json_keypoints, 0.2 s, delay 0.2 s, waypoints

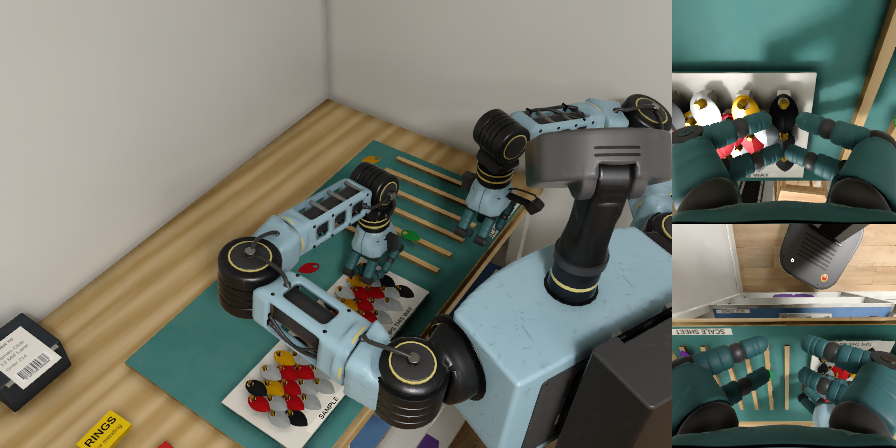R 325 -96 151, 0 0 -100, -42 91 0, 28, tips 19 -22 109, 19 22 109, -19 22 109, -19 -22 109. L 433 63 33, -3 -1 -100, 41 -91 0, 20, tips 19 18 109, 19 -18 109, -19 -8 108, -19 9 108. Base. Camera -326 545 1023, 64 -34 -69, -48 -88 -2
{"right": {"points": [324.4, -96.2, 271.3, 334.6, -117.8, 151.3, 314.4, -74.6, 151.3], "thumb": [18.6, -21.6, 109.2], "index": [18.6, 22.4, 109.4], "middle": [-18.6, 21.6, 109.2], "ring": [-18.6, -22.1, 109.3]}, "left": {"points": [437.1, 64.8, 153.2, 441.1, 44.9, 33.3, 424.8, 81.6, 33.4], "thumb": [18.5, 17.9, 108.7], "index": [18.6, -18.4, 109.0], "middle": [-18.6, -7.7, 108.3], "ring": [-18.6, 8.7, 107.9]}, "base": [0.0, 0.0, 0.000]}

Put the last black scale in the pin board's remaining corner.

{"right": {"points": [324.7, -95.7, 271.3, 334.6, -117.7, 151.3, 314.3, -74.5, 151.2], "thumb": [18.6, -21.5, 109.3], "index": [18.6, 22.5, 109.4], "middle": [-18.6, 21.6, 109.4], "ring": [-18.6, -22.0, 109.5]}, "left": {"points": [434.2, 71.8, 178.1, 440.4, 48.4, 58.2, 420.2, 92.0, 58.2], "thumb": [18.5, 21.9, 108.7], "index": [18.6, -22.8, 109.1], "middle": [-18.6, -21.1, 108.4], "ring": [-18.6, 21.3, 108.4]}}
